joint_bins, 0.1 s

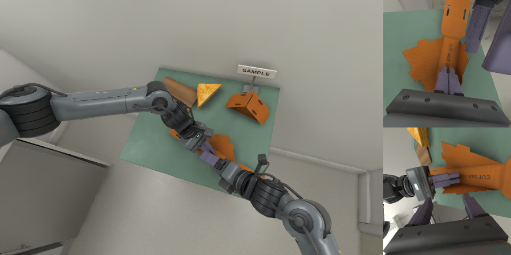R joints -8 42 -23 108 -44 -6 -69, 364 -120 82, 30 77 -57, -21 -53 -82, 72. L joints 54 9 -90 64 -51 3 -156, 411 -97 19, -21 -54 -82, -93 35 0, 5. Torso joints 584. Base. Camera 265 -169 670, 31 23 -92, 30 -94 -14

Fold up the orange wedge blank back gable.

123 133 132 131 129 132 129 195 128 128 128 128 128 128 128 21 128 128 128 128
